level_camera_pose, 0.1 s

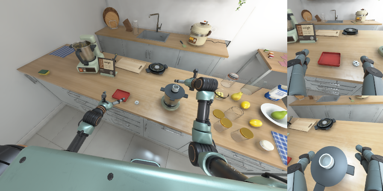R 291 480 500, -2 65 76, 99 9 -5, 105, tips 0 -62 146, 12 60 147, -12 60 147. L -220 562 430, 22 36 91, 96 8 -26, 126, tips 0 75 145, 12 -74 147, -12 -74 147. Base. Head 8 52. Camera 764, 0 79 62, 100 0 0
R573620375498565576599509495105t500500500i500500500m500500500 L445641357522536591596508474126t500500500i500500500m500500500 B500500500 E500500

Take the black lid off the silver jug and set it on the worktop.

R569622375492586551600506504090t500506500i500489500m500489500 L452650361522546586596508472126
